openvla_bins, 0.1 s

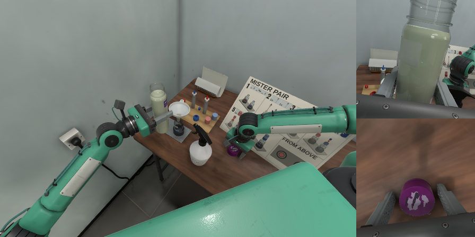R 270 158 728, 0 65 76, -65 -58 50, 75. L -50 -36 555, 81 -44 38, 58 62 -53, 55. Base. Head -18 49. Camera 668, 0 -65 -76

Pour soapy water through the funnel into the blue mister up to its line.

128 128 128 128 128 128 173 128 128 128 128 128 128 103 128 128 128 128 128
